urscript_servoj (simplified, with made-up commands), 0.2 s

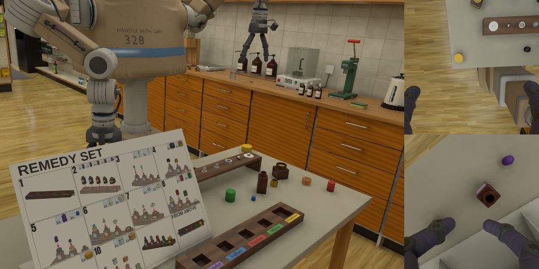R joints 91 40 -123 92 -57 0 88, 386 -336 124, 0 0 -100, 60 80 0, 34, tips 0 -29 145, 0 22 145. L joints -26 146 35 115 -60 41 -113, 344 323 418, 0 0 -100, 0 -100 0, 126, tips 0 75 146, 0 -74 147. Torso joints 685. Base. Camera 1159 -720 547, -68 66 -33, 68 73 6
right: servoj([1.5942, 0.7024, -2.1528, 1.6140, -1.0028, -0.0057, 1.5435])
right: rq_move(187)
right: set_thumb([0.000, -0.029, 0.145])
right: set_index([0.000, 0.022, 0.145])
left: servoj([-0.4465, 2.5531, 0.6065, 2.0058, -1.0446, 0.7072, -1.9793])
left: rq_move(0)
left: set_thumb([0.000, 0.075, 0.146])
left: set_index([0.000, -0.074, 0.147])
set_torso([0.685])
set_base([0.000, 0.000, 0.0000])

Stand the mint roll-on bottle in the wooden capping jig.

right: servoj([1.5449, 0.7858, -2.1550, 1.4817, -0.9661, 0.0246, 1.4375])
right: rq_move(156)
right: set_thumb([0.000, -0.033, 0.146])
right: set_index([0.000, 0.033, 0.147])
left: servoj([-0.4509, 2.5530, 0.6062, 2.0069, -1.0426, 0.7024, -1.9773])
set_torso([0.686])
set_base([0.000, 0.000, 0.0005])
